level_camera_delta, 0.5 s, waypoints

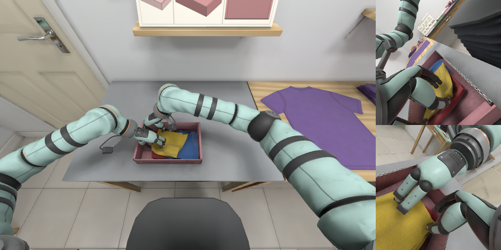R -133 466 269, 8 100 0, -100 8 0, 35, tips 13 15 105, 18 63 105, 3 63 105. L -131 468 200, 8 100 0, -100 8 -1, 35, tips 13 -16 104, 17 -63 105, 3 -63 105. Base. Head 0 45. Camera 1281, 0 84 54, 100 0 0

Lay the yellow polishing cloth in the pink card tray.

R517444503500507509499t500500500i500501500m500500500 L481449494499490509499t500501500i500500500m500499500 B500500500
